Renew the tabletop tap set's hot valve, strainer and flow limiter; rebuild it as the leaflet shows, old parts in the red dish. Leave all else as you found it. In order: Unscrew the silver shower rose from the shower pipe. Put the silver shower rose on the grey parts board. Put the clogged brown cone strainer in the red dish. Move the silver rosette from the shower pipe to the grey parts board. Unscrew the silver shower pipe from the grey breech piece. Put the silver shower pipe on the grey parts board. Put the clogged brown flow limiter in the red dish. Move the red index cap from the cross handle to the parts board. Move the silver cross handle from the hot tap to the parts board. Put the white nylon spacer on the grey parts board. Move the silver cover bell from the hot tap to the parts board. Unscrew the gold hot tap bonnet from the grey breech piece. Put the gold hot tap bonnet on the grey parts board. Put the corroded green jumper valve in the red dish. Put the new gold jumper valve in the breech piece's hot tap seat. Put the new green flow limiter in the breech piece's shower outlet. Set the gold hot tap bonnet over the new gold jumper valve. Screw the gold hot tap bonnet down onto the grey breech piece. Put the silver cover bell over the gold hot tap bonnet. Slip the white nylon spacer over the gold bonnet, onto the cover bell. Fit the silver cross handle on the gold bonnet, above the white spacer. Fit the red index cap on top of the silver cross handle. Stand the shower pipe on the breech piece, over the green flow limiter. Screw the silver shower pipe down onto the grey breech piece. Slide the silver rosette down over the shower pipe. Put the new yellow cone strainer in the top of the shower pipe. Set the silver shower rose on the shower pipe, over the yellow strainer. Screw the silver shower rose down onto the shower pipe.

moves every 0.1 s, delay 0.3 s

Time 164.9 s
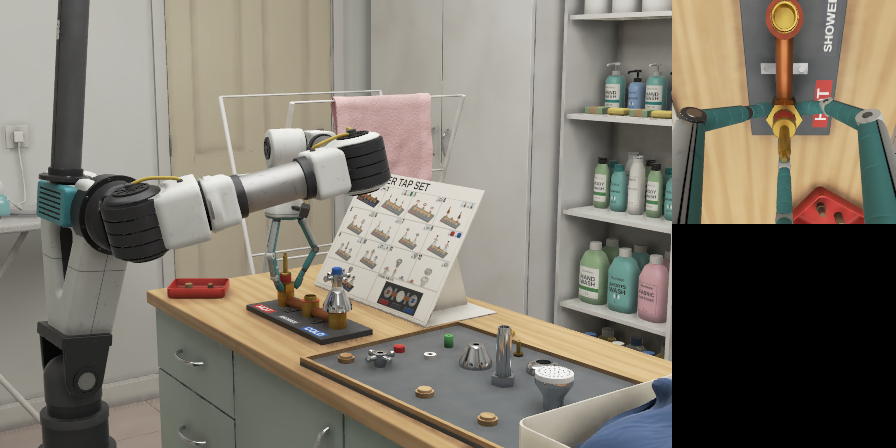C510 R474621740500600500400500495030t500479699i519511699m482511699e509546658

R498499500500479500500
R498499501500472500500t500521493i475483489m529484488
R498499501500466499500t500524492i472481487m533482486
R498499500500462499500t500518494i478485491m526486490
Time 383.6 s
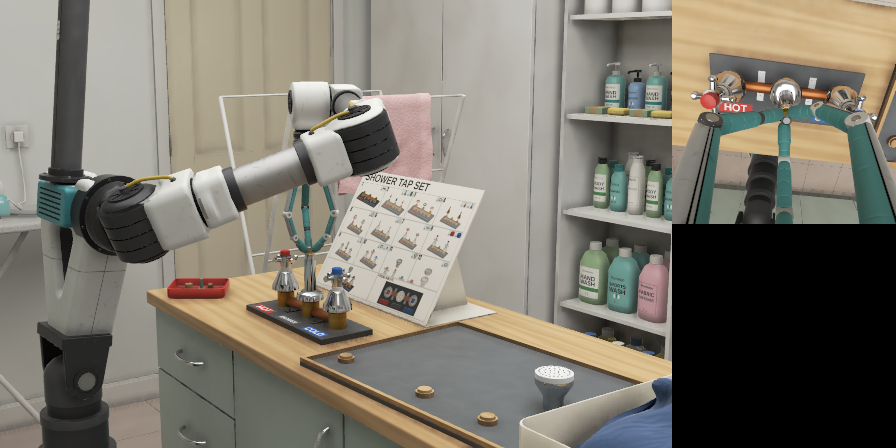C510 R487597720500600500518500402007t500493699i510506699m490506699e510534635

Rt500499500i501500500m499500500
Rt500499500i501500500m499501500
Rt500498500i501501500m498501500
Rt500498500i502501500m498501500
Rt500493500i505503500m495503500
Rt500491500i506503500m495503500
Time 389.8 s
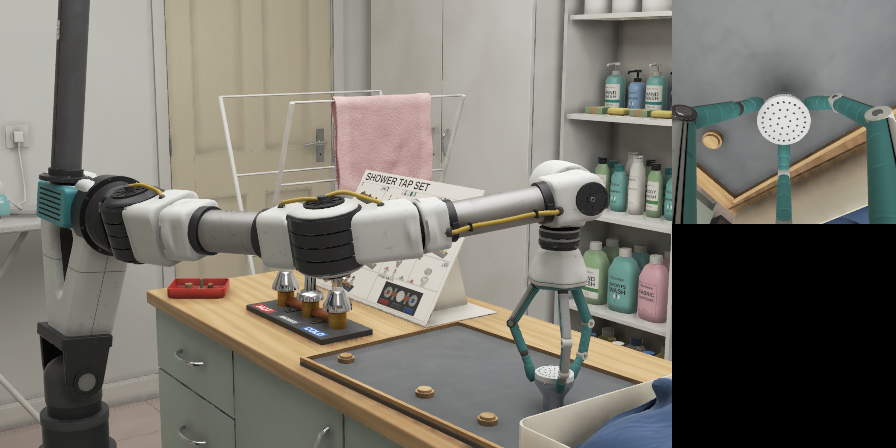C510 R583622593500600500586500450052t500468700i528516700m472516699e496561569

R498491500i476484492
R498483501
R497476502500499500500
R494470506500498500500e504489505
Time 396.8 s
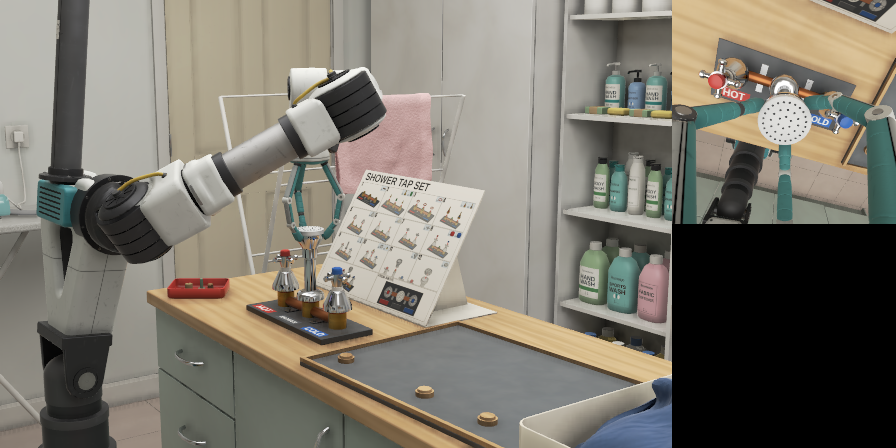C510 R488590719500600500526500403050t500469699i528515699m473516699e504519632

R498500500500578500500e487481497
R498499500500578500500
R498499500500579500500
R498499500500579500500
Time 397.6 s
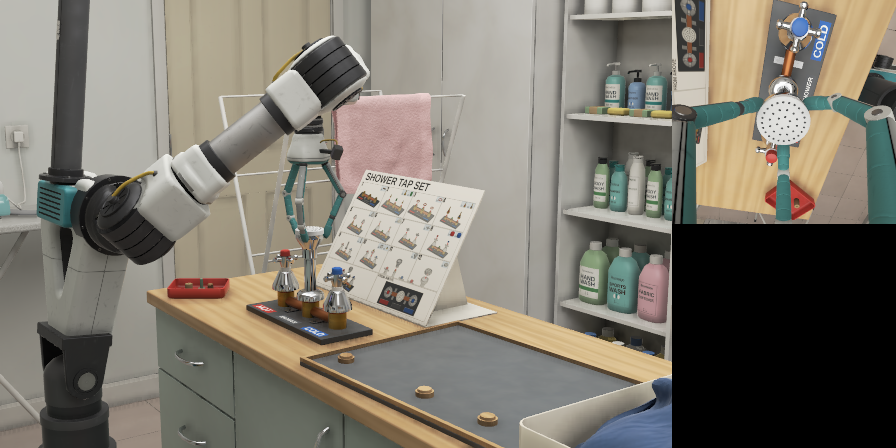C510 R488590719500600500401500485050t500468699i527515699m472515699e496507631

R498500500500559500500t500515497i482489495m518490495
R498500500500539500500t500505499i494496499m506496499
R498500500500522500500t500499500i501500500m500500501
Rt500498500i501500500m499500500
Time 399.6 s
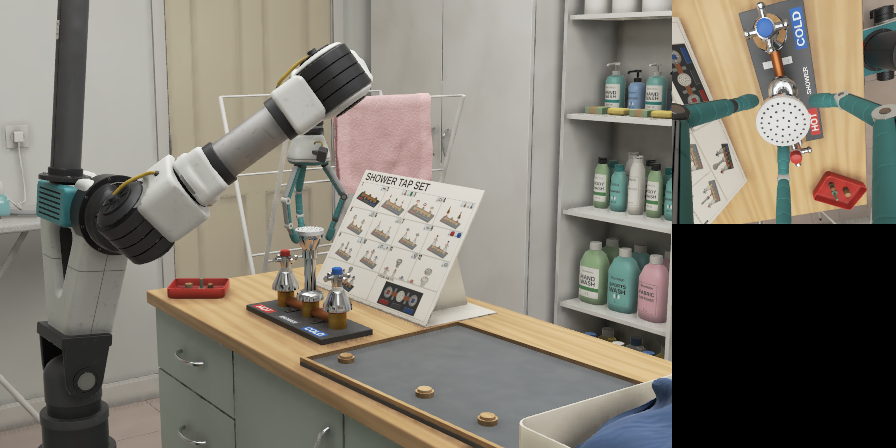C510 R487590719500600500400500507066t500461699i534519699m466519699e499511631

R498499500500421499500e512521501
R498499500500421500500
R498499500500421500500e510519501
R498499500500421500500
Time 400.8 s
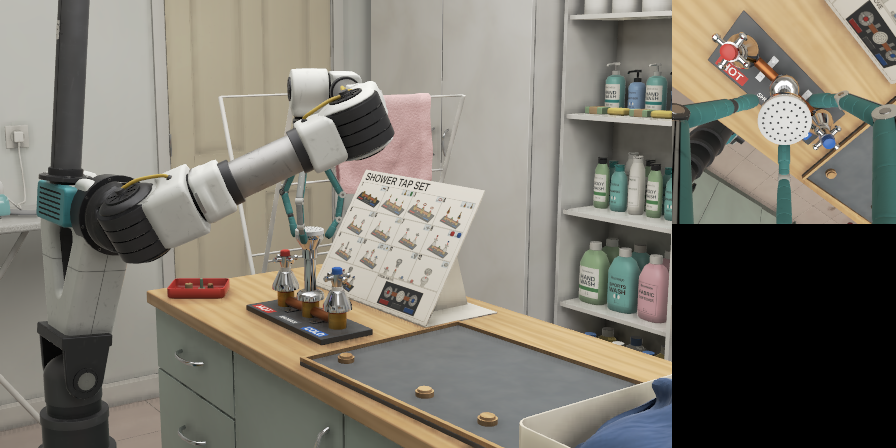C510 R487590719500600500572500431066t500461699i534519699m466520699e508528634

R499499501500438500500t500504500i496498500m504498500
R499499500500456500500t500504500
R498499501500475500500t500504500i496498500m504497500
Rt500504500i496498500m504497500
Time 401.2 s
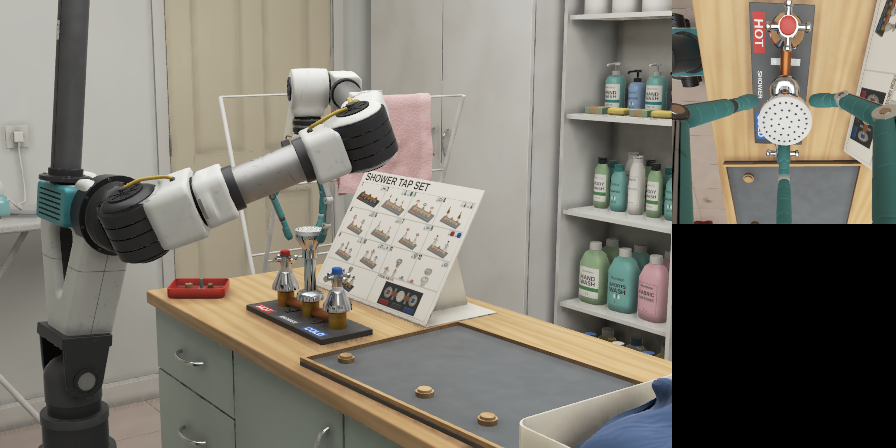C510 R487590719500600500598500519065t500461699i534519699m466520699e510533635

Rt500504500i496498500m504497500
R498499500t500504500i501500500m500501500
Rt500506499i492495498m509496498
Rt500513497i482489495m519490495
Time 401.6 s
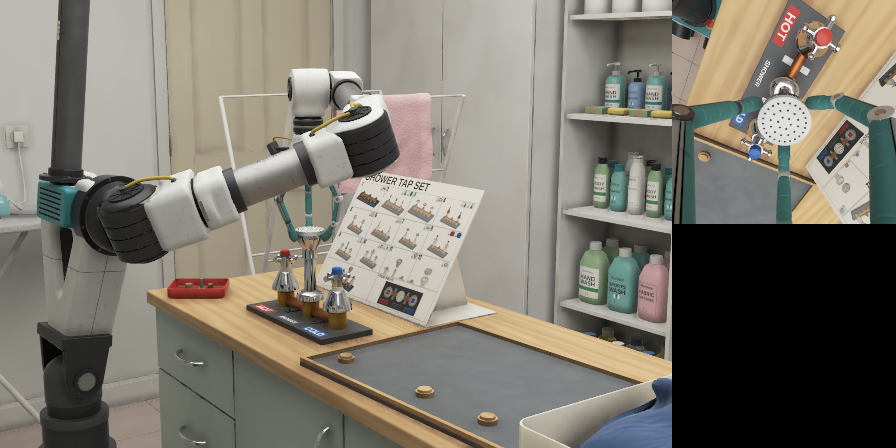C510 R488590719500600500584500554055t500467699i529517699m471517699e511535635

R499499500500502500500t500519495i474485492m526485492
R498499500500514500500
R498499500500530500500
R498499500500549500500e497491496
R498499500500564500500
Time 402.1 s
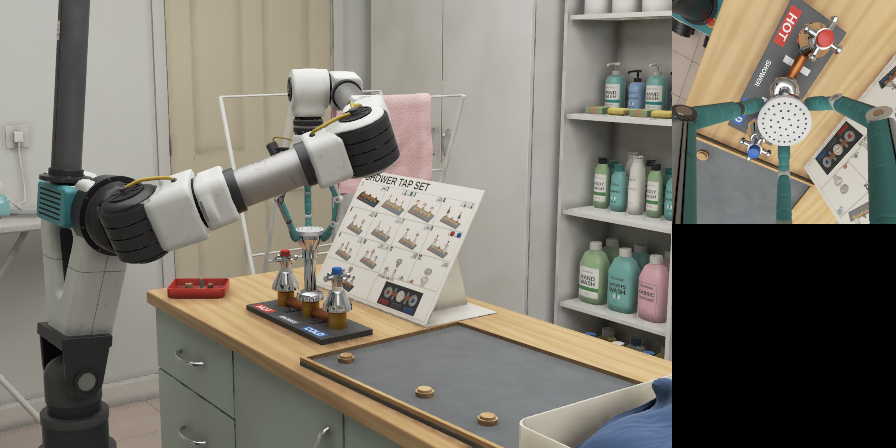C510 R487590719500600500584500555051t500469699i528516699m472516699e511535635

R498499500500573500500
R499499500500577500500
R499499500500578500500e495487494
R499499500500578500500
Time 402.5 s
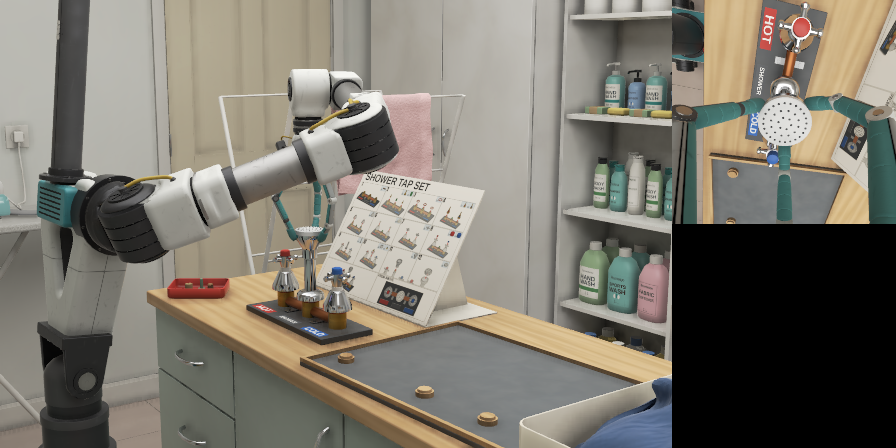C510 R487590719500600500599500516050t500470699i528516699m473517699e510533634

R498499500500578500500i474488492m523485492e493484495
R498499500500578500500
R498499500499579500500
R498498500499579500500e492483496
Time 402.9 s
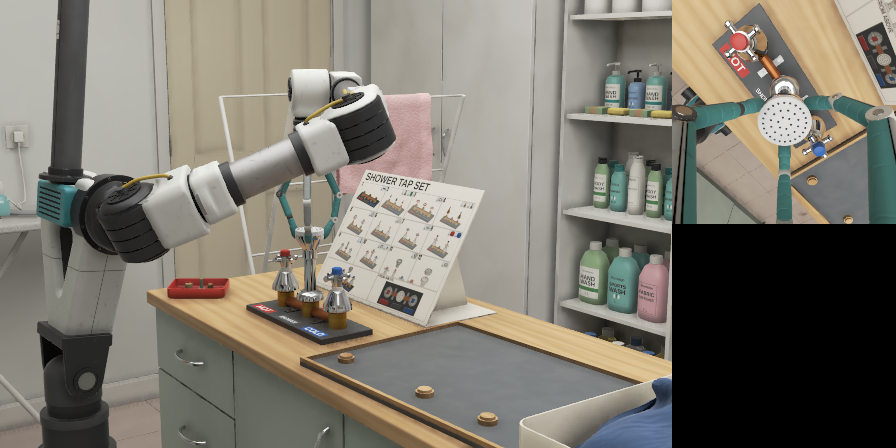C510 R487590719500600500585500447050t500469699i528516699m473516699e508529633

R498498500500579500500
R498499499500579500500
R498499499500578500500e490482495
R498499499500578500500
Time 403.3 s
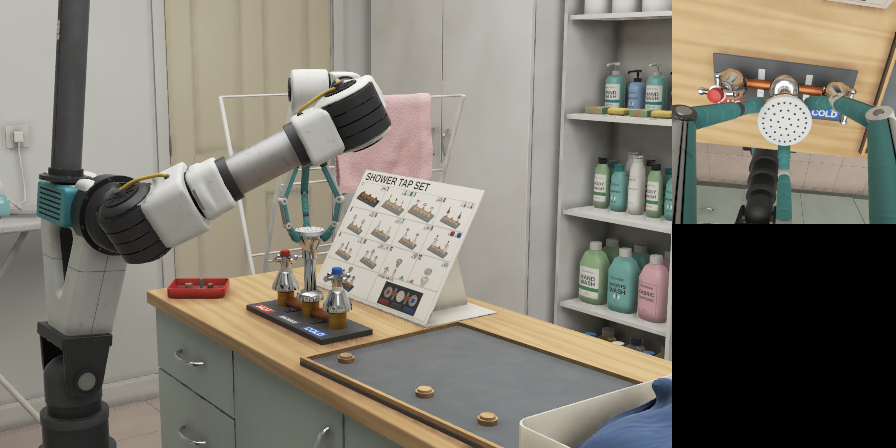C510 R488591719500600500506500400050t500469699i528516699m473516699e506524633

R497499500500578500500
R497498500500579500500
R498498500500579500500e488481498
R497498500500579500500
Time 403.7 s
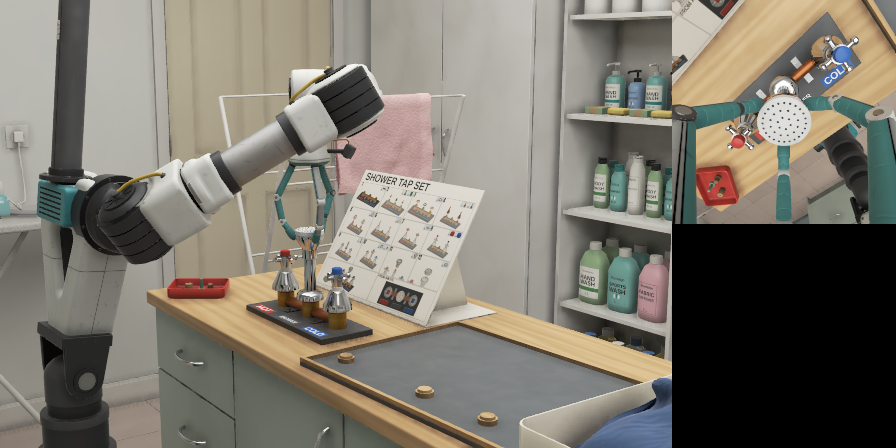C510 R488591719500600500430500429050t500469699i527516699m472515699e503518631

R497499500500579500500
R497499500500577500500e484479499
R498498500500570500500
R498498501500559500500t500514497i482491495m519490495
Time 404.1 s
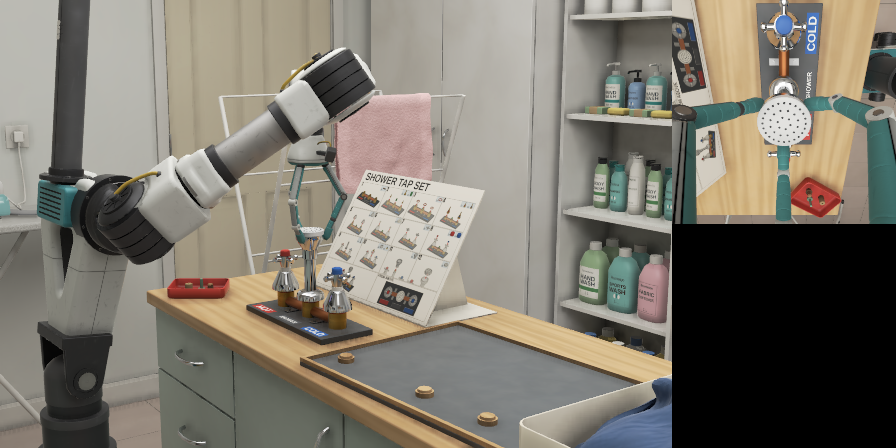C510 R488591719500600500400500495050t500469699i527516699m472515699e499511631

R498498501500540500500t500505499i494497499m507497499
Rt500499500i501500500m499500500
Rt500499500i501501500m499500500
Rt500498500i501501500m499501500
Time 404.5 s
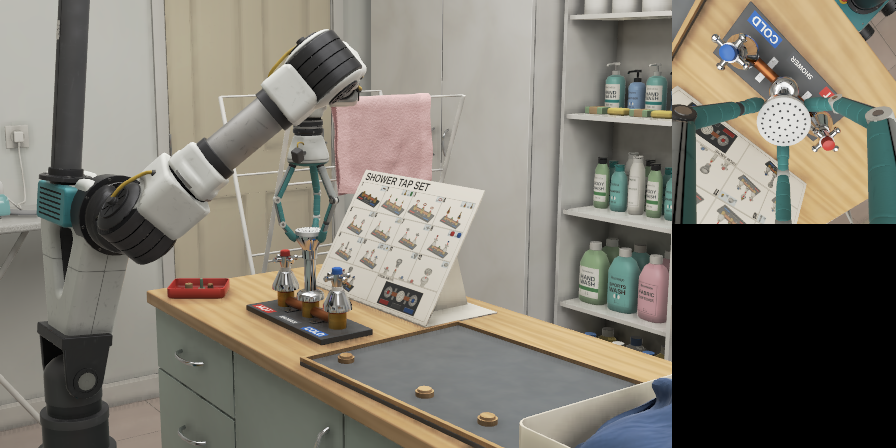C510 R488591719500600500433500574050t500469699i527516699m472515699e494505631

R498499500t500498500i502501500m499501500
Rt500495500i504502500m496503500
Ri505502500
hold
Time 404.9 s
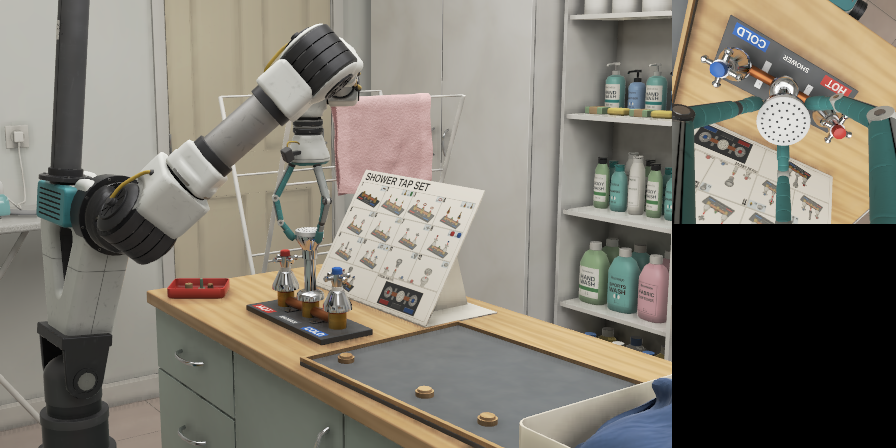C510 R487591719500600500447500585055t500466699i529517699m470516699e492503631

R499499500500496500500
R499499500500479500500
R499499500500458500500
R499499500500440500500e515519498
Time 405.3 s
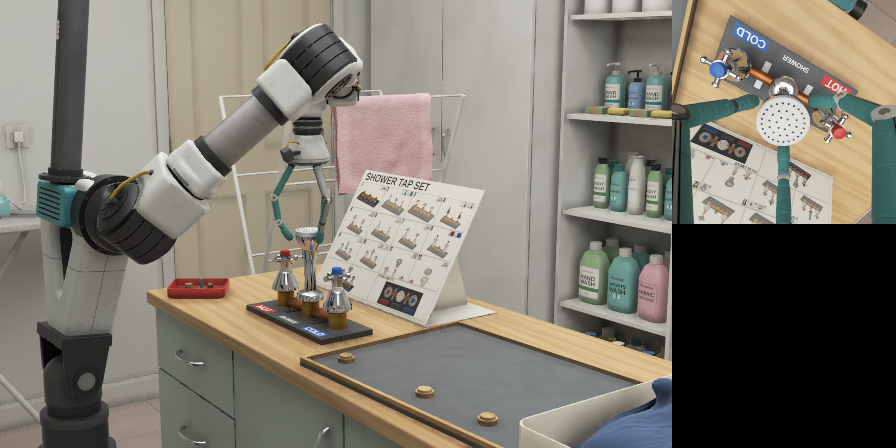C510 R487591719500600500448500585064t500461699i533519699m466519699e492503631

R498499500500429500500
R499499501500424500500
R498499500500422500500e516522500
R499499501500422500500
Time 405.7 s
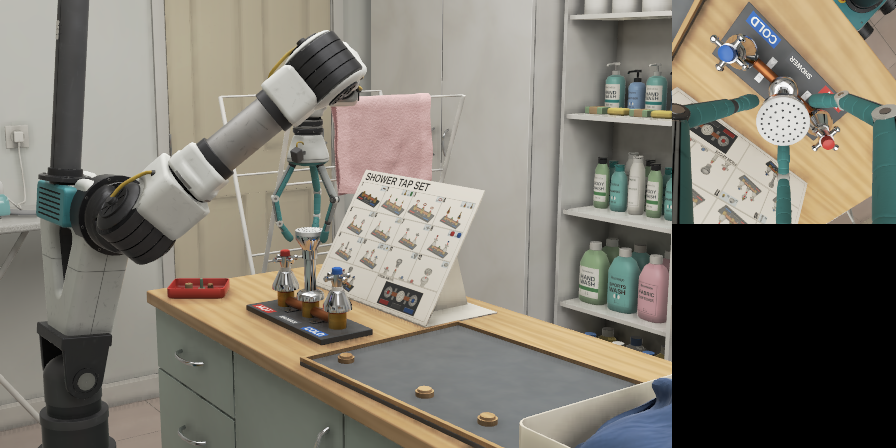C510 R487591719500600500422500563065t500461699i534519699m466519699e495507631

R499499500500422500500
R498499500500421500500e513521501
R498499500500421500500
R498499500500421500500
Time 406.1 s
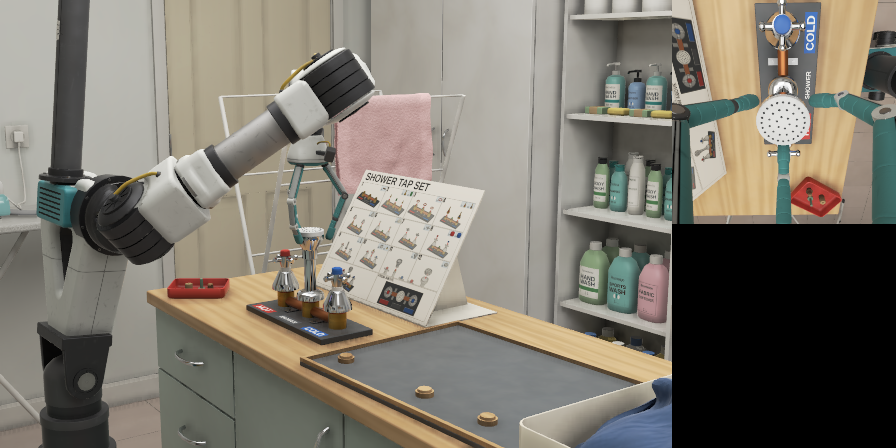C510 R487591719500600500401500486065t500461699i534519699m466519699e500513631

R498499500500421500500e511520501
R499499500501421500500
R499499500501421500500
R498499501501421500500e509518501
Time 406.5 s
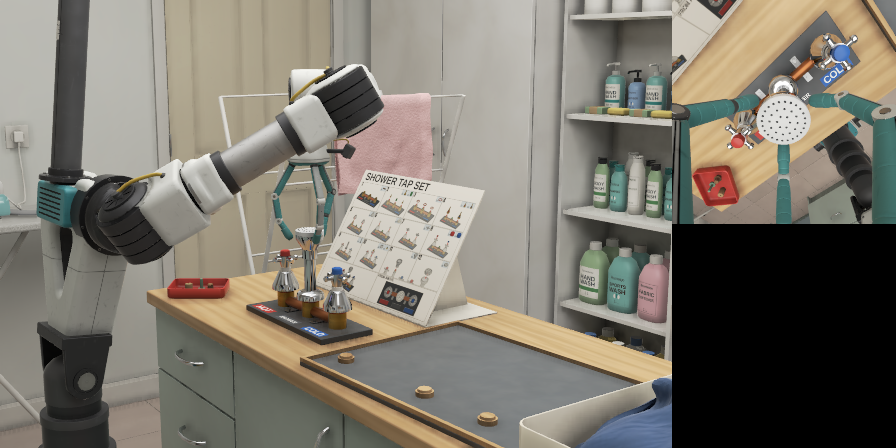C510 R487591719500600500445499416065t500461699i534519699m466519699e504519632

R498499500500421500500
R498499501500422499500
R498499500500422499500e507517503
R499499500500421500500
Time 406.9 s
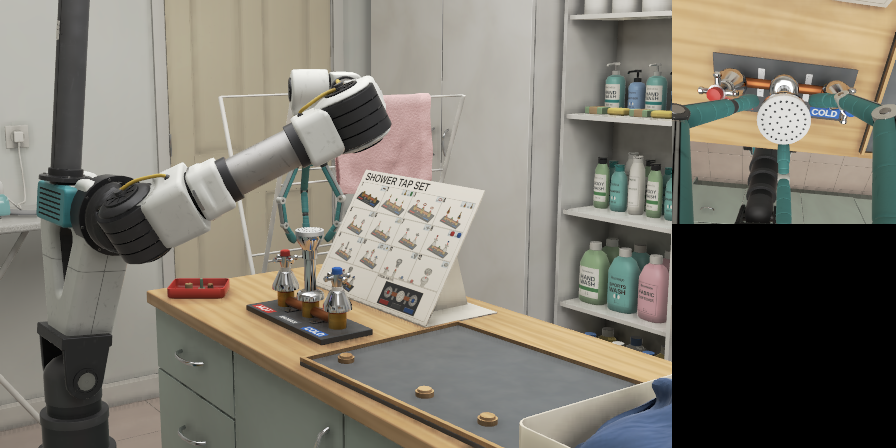C510 R487591719500600500527500404065t500461699i534519699m466519699e507525632

R499499500500421500500e506516502
R498499500500421500500
R498499500500424500500t500502500i498499500m502499500
R498499500500438500500t500504500i496498500m504498500e504511501
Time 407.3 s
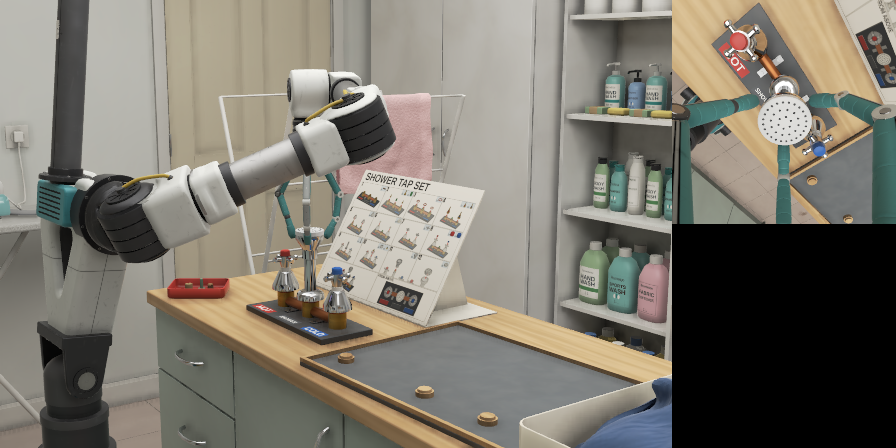C510 R487591719500600500590500456065t500461699i534519699m466519699e509530634

R499499501500456500500m504498500
R498499501500475500500t500504500i496498500m504498500
Rt500504500i496498500m504498500
Rt500504500i496498500m504498500
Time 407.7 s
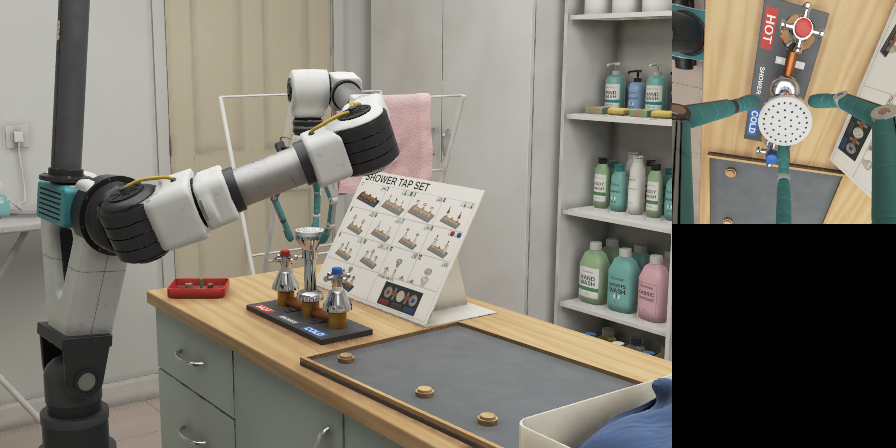C510 R487591719500600500594500535061t500463699i532518699m468518699e510535635

Rt500504500i501500500m500501500
Rt500506499i492495498m509496498
R499499500t500513497i482489495m519490495
R499499500500502500500t500518495i474485492m527485492
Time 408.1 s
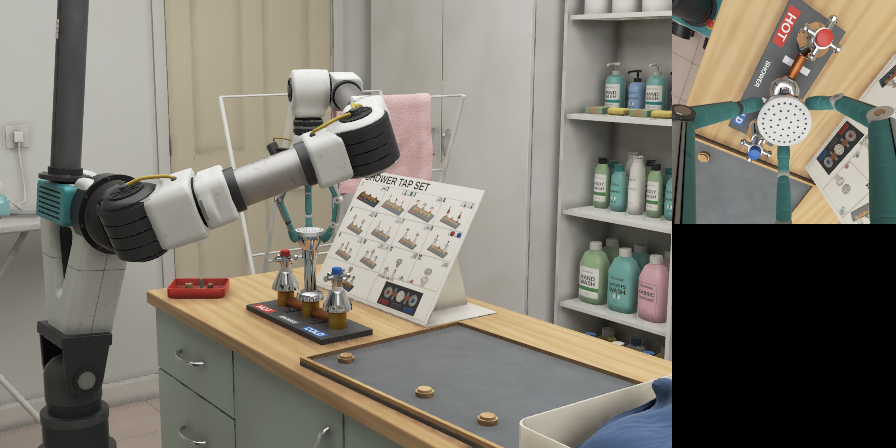C510 R487591719500600500584500554054t500467699i529517699m470517700e511535635

R499498500500515500500t500518495
R499498500500530500500m525486492
R498498500500549500500
R498499500500563500500e496489495
R498499500500572500500
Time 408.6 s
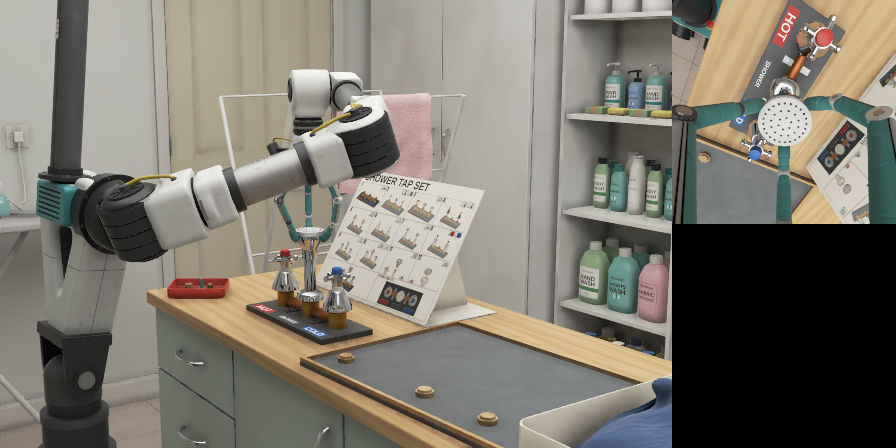C510 R487591719500600500586500551050t500470699i528516699m472516699e511535635

R499499500500576500500
R499498500500578500500e494485495
R499498500499578500500
R498499500499579500500i474488492m523485492
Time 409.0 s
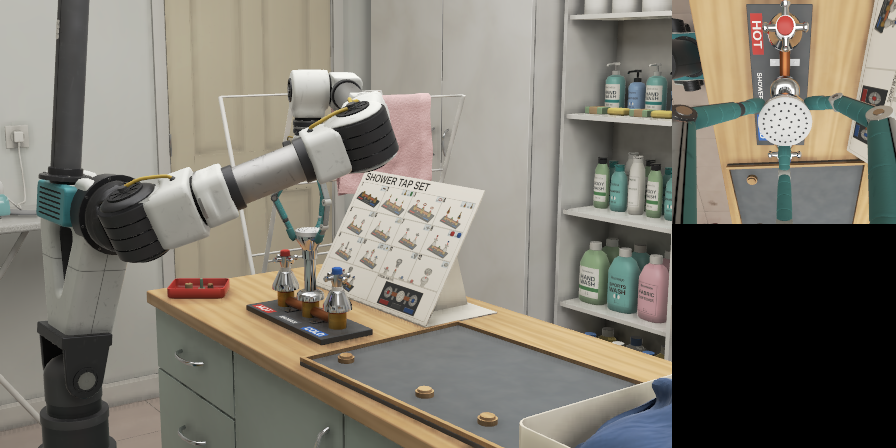C510 R487591719500600500600500495050t500470699i528516699m473517699e510532634

R498499500500579500500e493484495
R498499500500579500500
R498498499500578500500
R498498499500578500500
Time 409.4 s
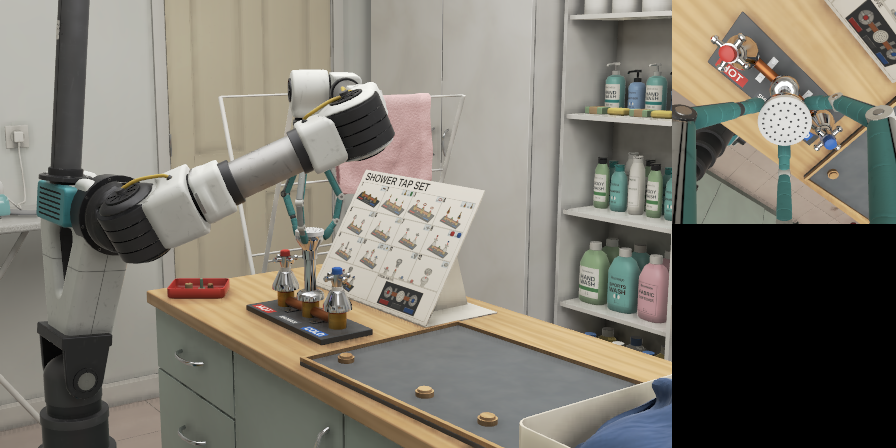C510 R487591719500600500571500430050t500469699i528515699m473516699e508528633

R498498499500578500500e491483496
R497498500500578500500
R497498500499578500500
R497498500500578500500e489482497
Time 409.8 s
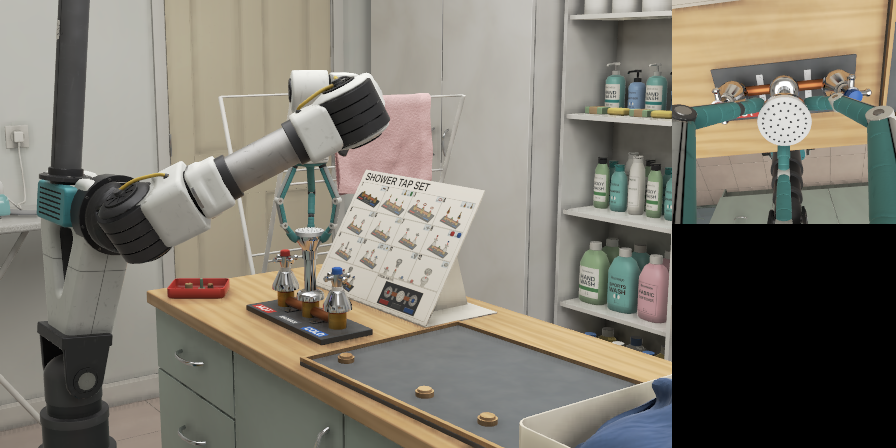C510 R488591719500600500484500401050t500469699i528516699m472516699e505523632

R498498500500579500500i474489493m523487493
R497498500500579500500
R497498500500579500500e487480498
R497499500500578500500
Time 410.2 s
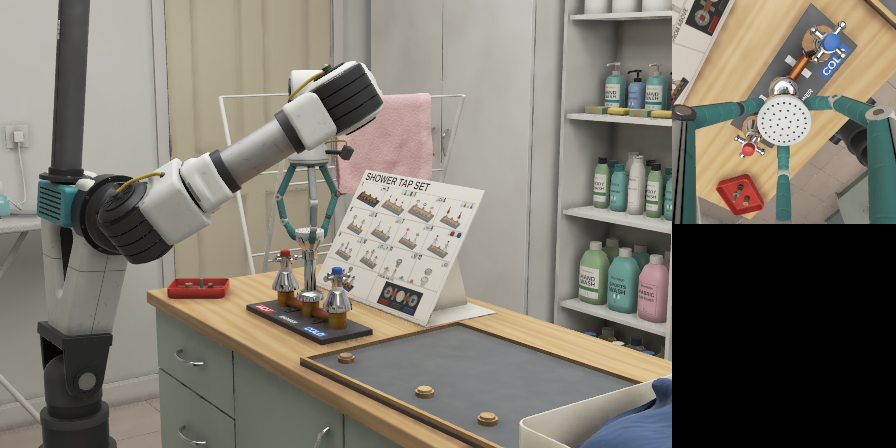C510 R488591719500600500416500446050t500469699i528515699m472515699e502517631

R497498500500577500500
R498498500500569500500e485481499
R498499501500559500500t500514497i482491495m519490495
R498498501500539500500t500505499i494497499m507497499
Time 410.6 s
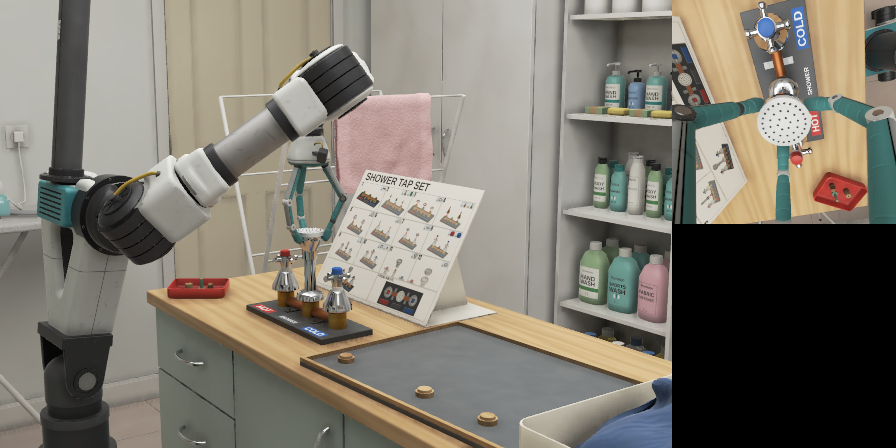C510 R488591719500600500404500527050t500469699i527516699m472515699e498510631

R498498501500522500500t500499500i501500500m500501500
Rt500499500i501501500m499501500
Rt500499500i501501500m499501500
Rt500498500i501501500m498501500
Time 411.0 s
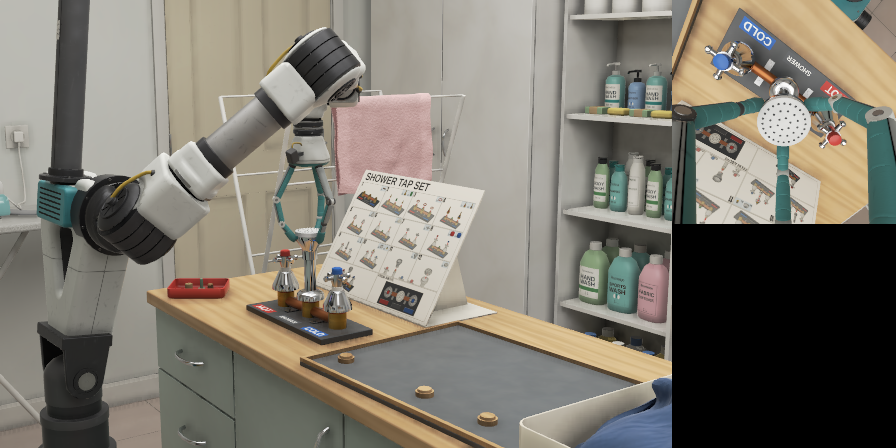C510 R488591719500600500437500578051t500469699i527516699m471515699e493504631

Rt500495500i504503500m496502500
Rt500494500i505503500m497502500
Rt500497500i504502500m498502500
R499499500500496500500
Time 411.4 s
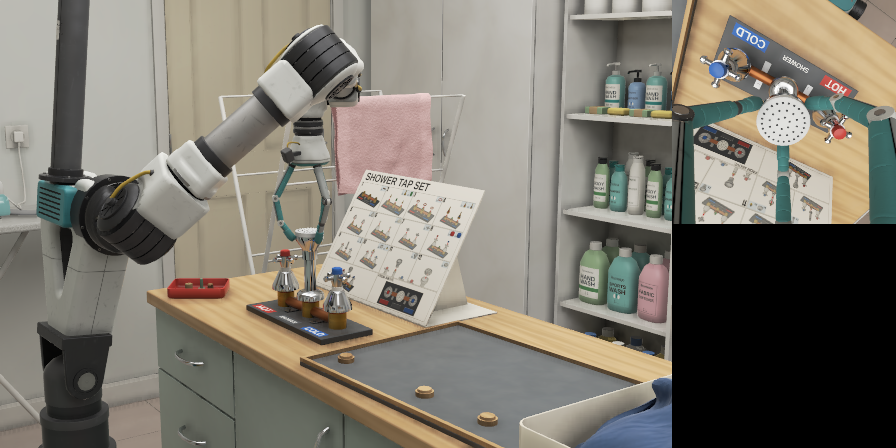C510 R487591719500600500448500585056t500466699i529517699m469517700e493504631

R498499500500479500500
R498499500500459500500
R499499500500441500500
R499500500500430500500e517521498
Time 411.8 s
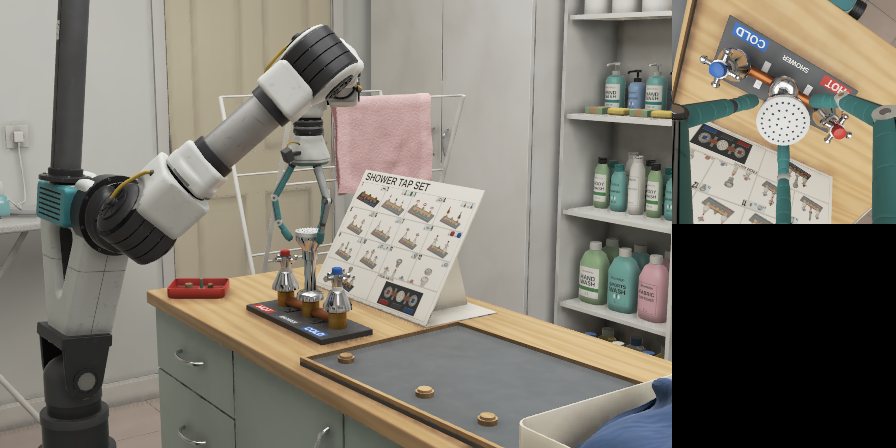C510 R487591719500600500448500585065t500461699i533520699m466519699e493504631

R499499500500425500500
R498499500500423500500t500500501m500501500
R498499500500423500500
R499499501501423500500e514522500
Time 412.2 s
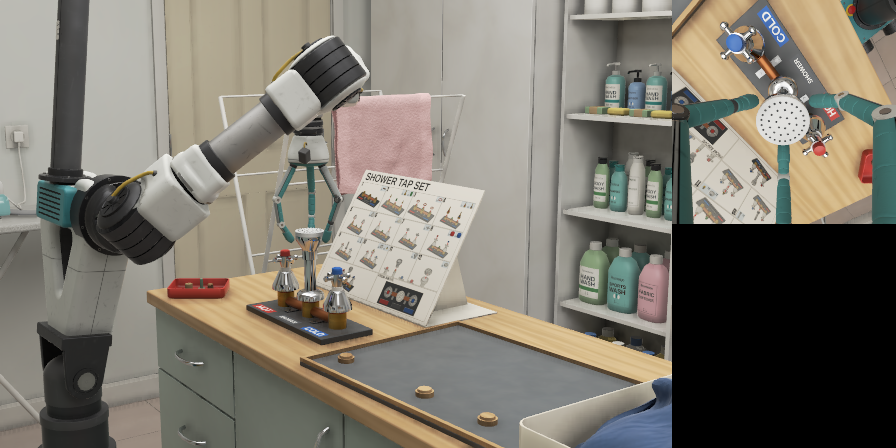C510 R487591719499600500412500547065t500461699i534520699m466519699e497509631

R499499500501423500500
R498499500500422500500
R498499500500422499500e510518501
R499499500500422499500
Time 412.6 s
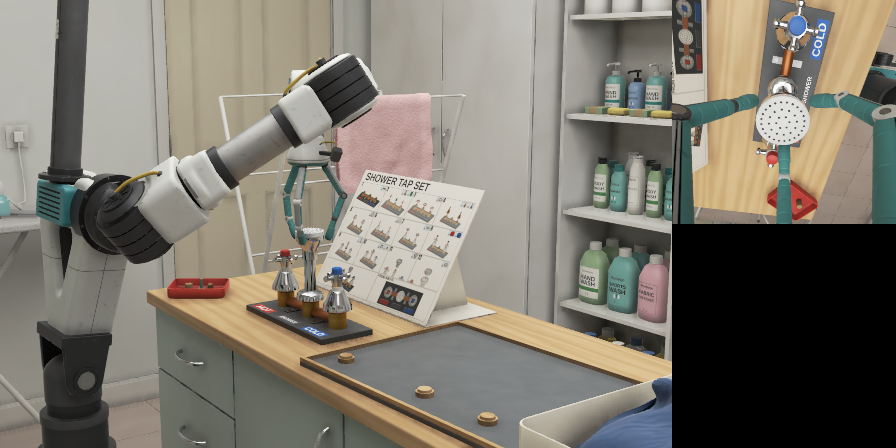C510 R487591719500600500406499467065t500461700i534520699m466520699e501515631

R499499500500423500500
R498498500500423500500
R498499501500423500500e509518501
R498499501500422500500
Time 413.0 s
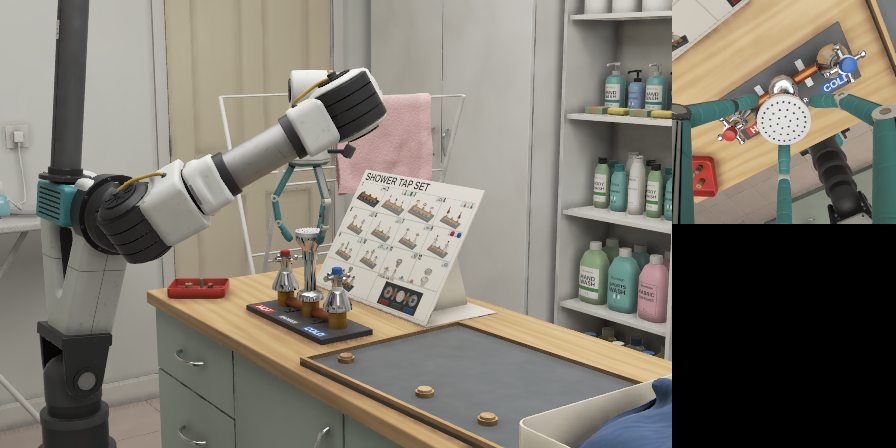C510 R487591719500600500461500408065t500461700i534520699m466520699e505521632

R498499500500422500500
R498499500500422500500e507516500
R499499500500423500500
R499499500500423500500
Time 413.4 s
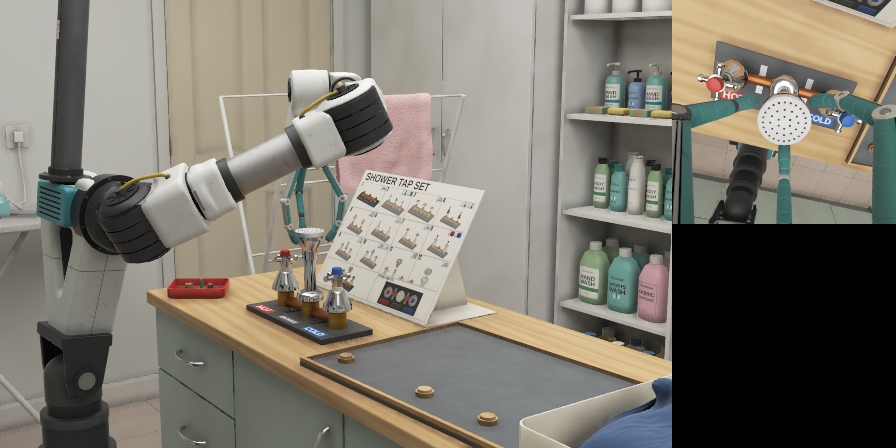C510 R487591719500600500542500409065t500461700i534520699m466520699e507526633

R498499500500422500500e506516502
R499499500500425500500t500503500i498499500m502498500
R498499500500439500500t500505500i496498500m504497500
R498499500500457500500t500506500
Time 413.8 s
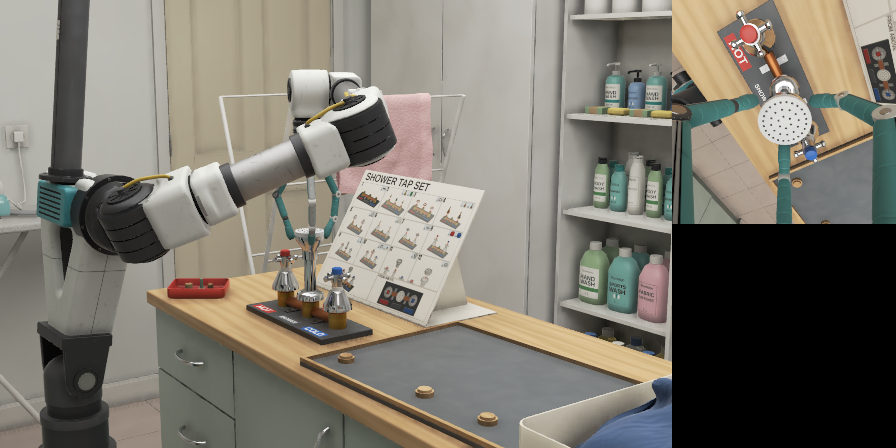C510 R487591719500600500595500470065t500461700i534520699m466520699e509531634

R498499500500475500500t500506500i496497500m504498500
Rt500506500i496497500m504498500
Rt500501500i501500500m504498500
Rt500507498i492495498m509495498
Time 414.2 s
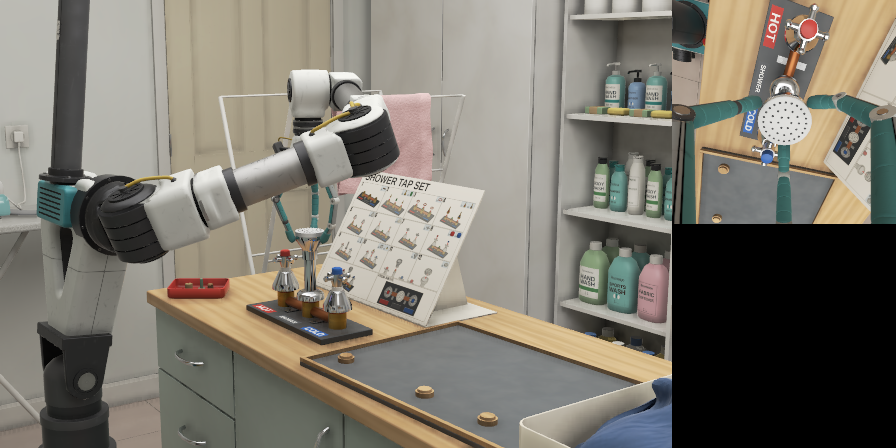C510 R487591719500600500592500539057t500466700i531518699m470517700e511535635

Rt500515496i483490496m518490495
Rt500521494i475485493m525486492
R499499501500503500500m525486492
R499499501500515500500
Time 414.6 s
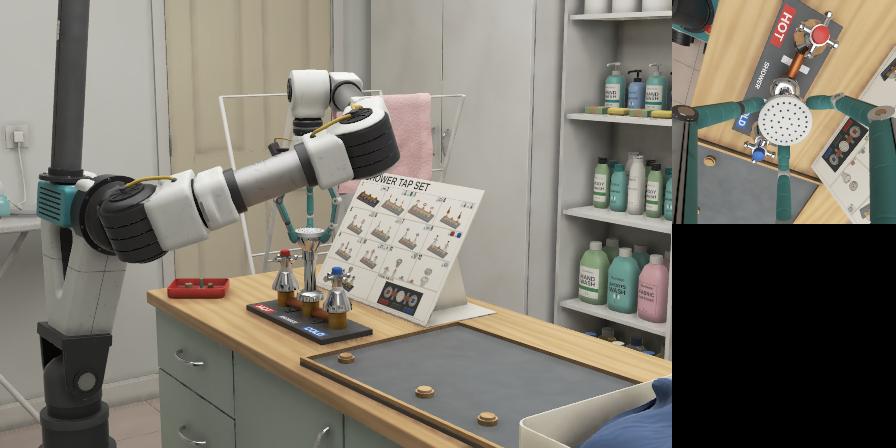C510 R487591719500600500588500548052t500469700i529517699m471516700e511536635

R499499501500530500500e498494497
R499499501500549500500
R499499501500563500500
R499499501500573500500e495486495
R499499500500577500500
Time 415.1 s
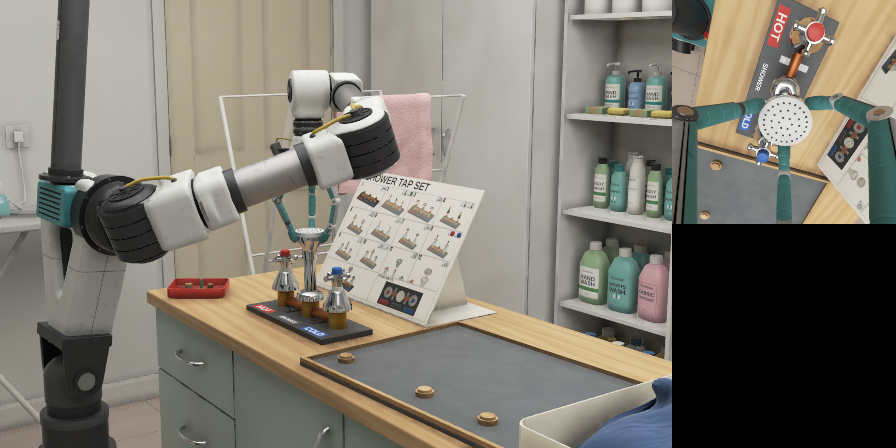C510 R487591719500600500593500537050t500470699i528516699m472516699e511535635

R499499500500578500500i475487493
R499499500500578500500
R499499500499578500500e494486497
R499499500499578500500
